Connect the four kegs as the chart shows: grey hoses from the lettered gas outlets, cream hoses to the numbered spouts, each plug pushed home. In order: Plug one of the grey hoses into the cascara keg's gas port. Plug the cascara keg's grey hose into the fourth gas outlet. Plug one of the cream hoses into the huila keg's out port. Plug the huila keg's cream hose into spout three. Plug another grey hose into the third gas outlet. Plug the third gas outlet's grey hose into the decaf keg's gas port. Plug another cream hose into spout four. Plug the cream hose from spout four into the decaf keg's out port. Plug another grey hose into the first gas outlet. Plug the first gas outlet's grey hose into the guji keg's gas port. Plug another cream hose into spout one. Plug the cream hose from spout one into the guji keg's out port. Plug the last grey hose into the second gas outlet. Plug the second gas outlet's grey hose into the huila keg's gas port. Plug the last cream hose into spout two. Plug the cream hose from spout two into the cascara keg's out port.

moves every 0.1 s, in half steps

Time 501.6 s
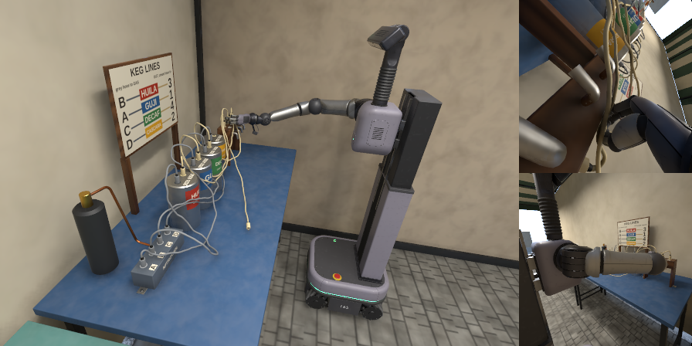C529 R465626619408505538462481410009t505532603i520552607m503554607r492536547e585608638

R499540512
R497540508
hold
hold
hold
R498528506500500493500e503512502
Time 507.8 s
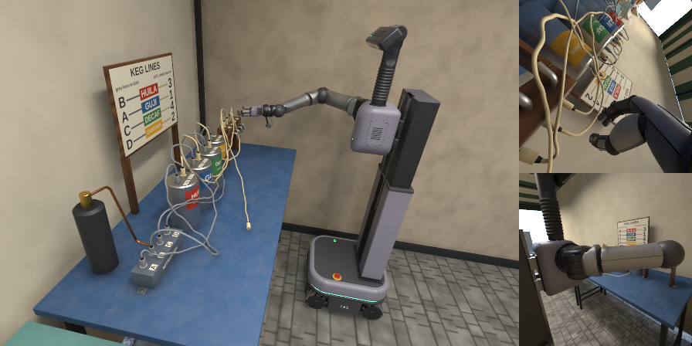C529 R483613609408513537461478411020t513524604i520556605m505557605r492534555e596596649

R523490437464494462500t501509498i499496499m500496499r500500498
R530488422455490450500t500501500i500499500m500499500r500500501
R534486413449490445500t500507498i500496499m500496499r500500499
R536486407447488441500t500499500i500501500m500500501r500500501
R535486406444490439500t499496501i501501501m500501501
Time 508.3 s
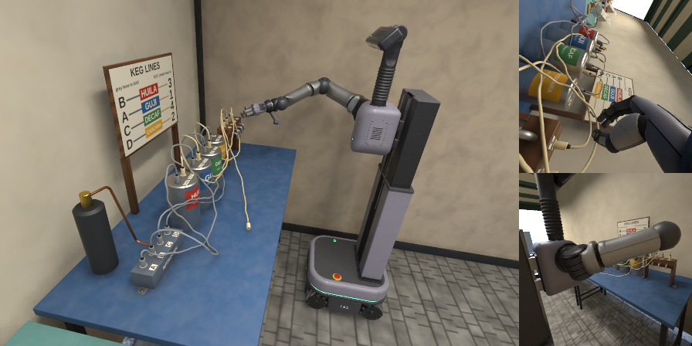C529 R488613594416550521457464417013t513529603i519554604m505554605r492534555e594582646

R535486406444490439500
R535486406444490439500
R533488404447496441500
R534492400450506444500
R537496392459522446500e484420409
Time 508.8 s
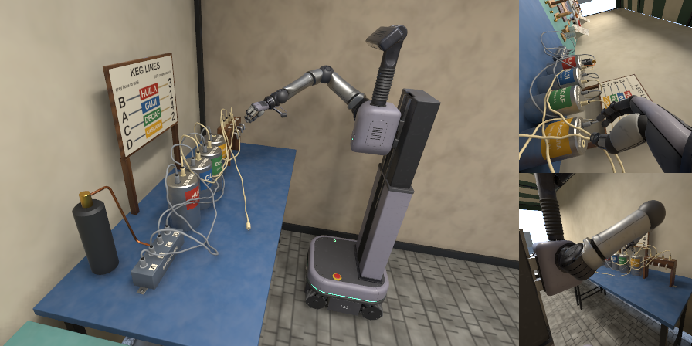C529 R495612574442581494444454431019t512524604i520555606m505555605r492534555e591565634

R539502386467538447500e484420392
R541508380476550446500e488416367
R543512379482558448500e493422348
R544512377485564448500e495440345
R544514380486564449500
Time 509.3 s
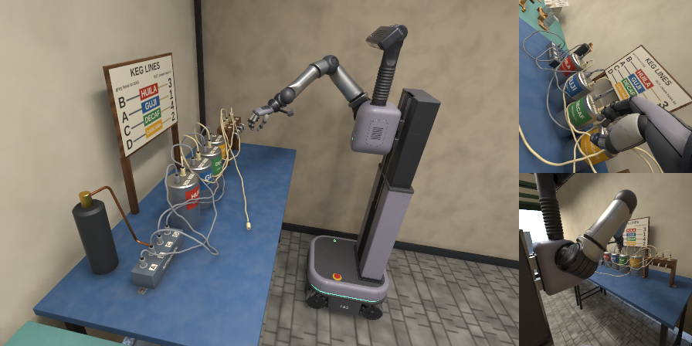C529 R502614552470595494412470464019t512524604i520555606m505555605r492534555e588550610

R545516383488562450500
R543516392488556453500
R537514410490546460500
R528510434493534470500
R519506459495520481500
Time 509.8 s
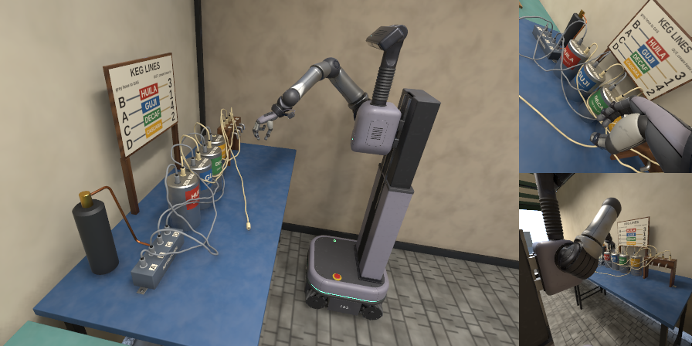C529 R509617533494600493400494497019t512524604i520555606m505555605r492534555e584550591

R510502480497510490500
hold
hold
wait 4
R500498503
hold
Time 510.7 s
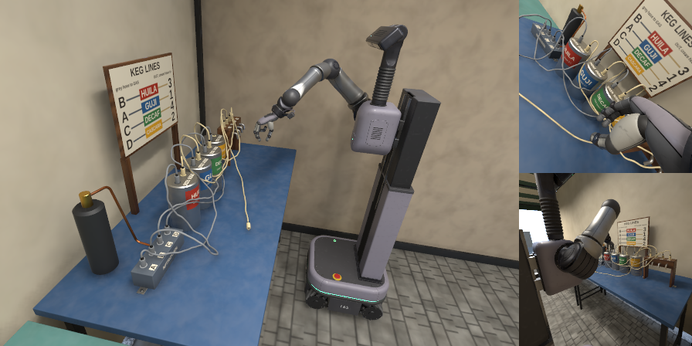C529 R510617532497600492400497499019t512524604i520555606m505555605r492534555e584551589

hold
hold
hold
hold
B500507500
B500518500
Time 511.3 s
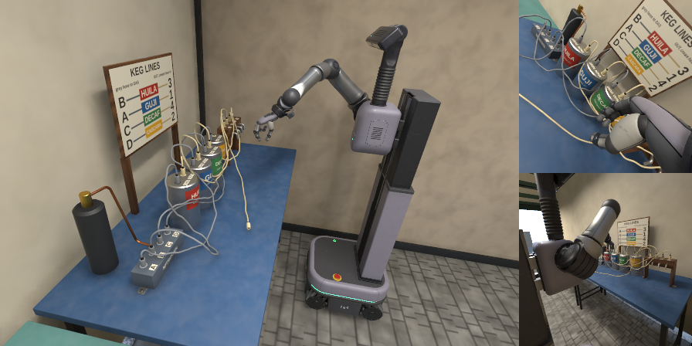C529 R510617532497600491400497499019t512524604i520555606m505555605r492534555e583551589

B500532500
B500544501
B500555501
B501562500
B501565500
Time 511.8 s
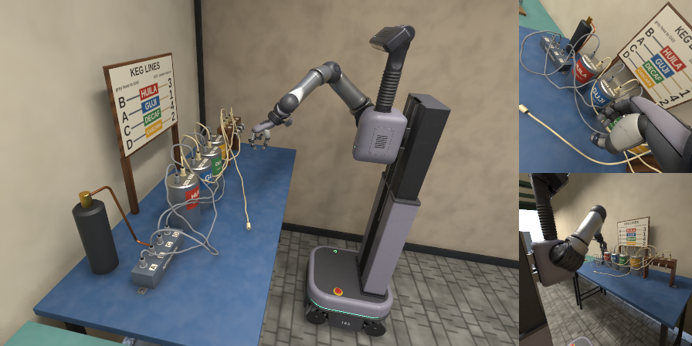C529 R504617505497600492400497499019t512524604i520555606m505555605r492534555e578551566

B500566501
B500564501
B500559501
B500551500
B500541500
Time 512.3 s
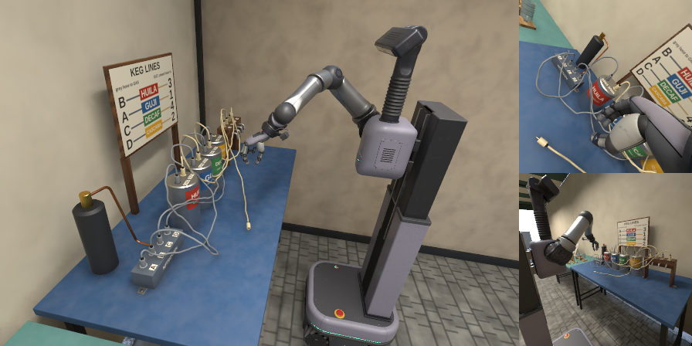C529 R498617474497600492400497499019t512524604i520555606m505555605r492534555e572551535

B500528500
B500515501
hold
hold
hold
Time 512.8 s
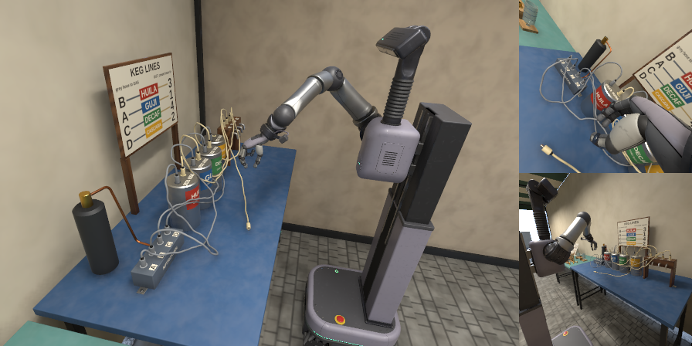C529 R497617470497600492400497499019t512524604i520555606m505555605r492534555e570551527

hold
hold
hold
hold
R500510500494496501500
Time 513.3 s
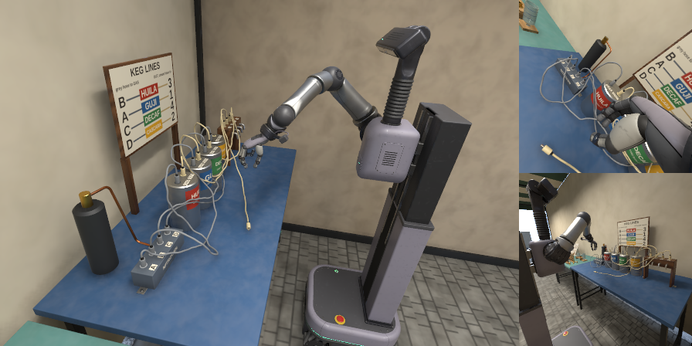C529 R497617469497600492400497499019t512524604i520555606m505555605r492534555e570551527

R498524499488488503500
R494550498476478505500
R491572498465468506500
R488594499455460506500
R490608497452456506500
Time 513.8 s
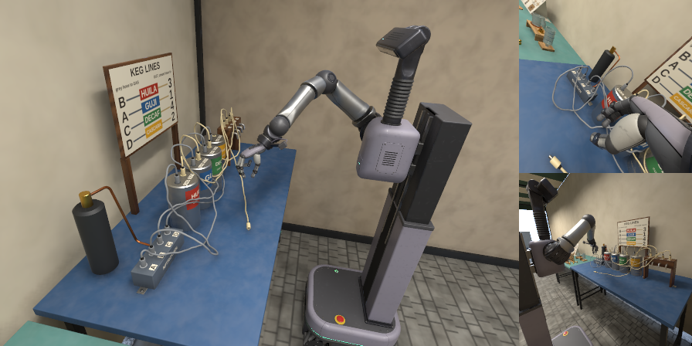C529 R495628468496596472402491483019t512524604i520555606m505555605r492534555e567556534

R496618499461464505500
R503622500478476503500
R509624502504498498500
R513622503525516497500e466580489
R515616504541530496500e474558452
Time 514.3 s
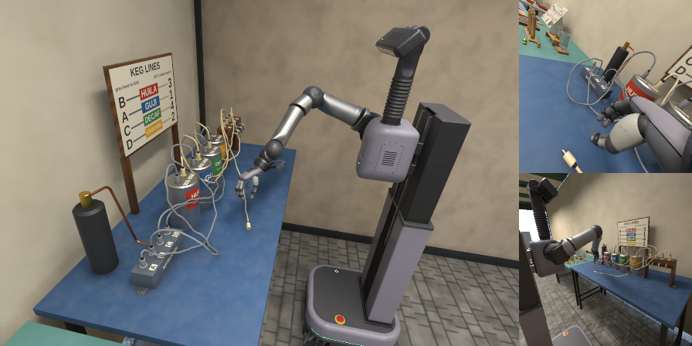C529 R495652469498594467403490476019t512524604i520555606m505555605r492534555e558573540

R515606504546536495500e481544430
R513584503542532497500
R510562503532524497500
R509538502521514499500
hold
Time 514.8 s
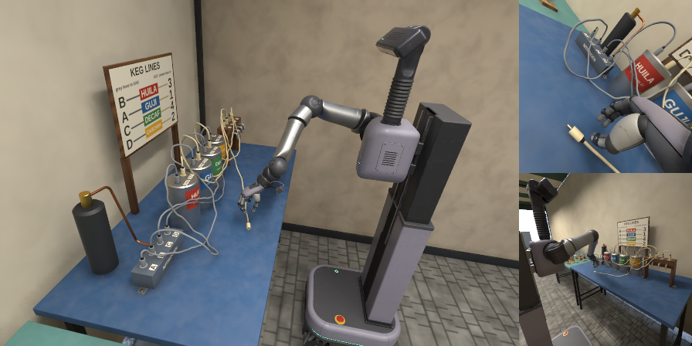C529 R497666470497599490400497491019t512524604i520555606m505555605r492534555e555579528

hold
hold
hold
R500510500
R500524500
R498548499
